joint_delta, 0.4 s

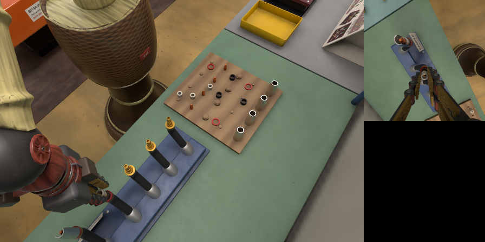R joints 45 29 23 75 0 54 -105, 502 -477 195, -1 0 -100, -86 50 1, 16. Torso joints 266. Camera 719 -423 711, -29 33 -90, 82 58 -5

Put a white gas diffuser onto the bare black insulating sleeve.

R502500507505504483496495
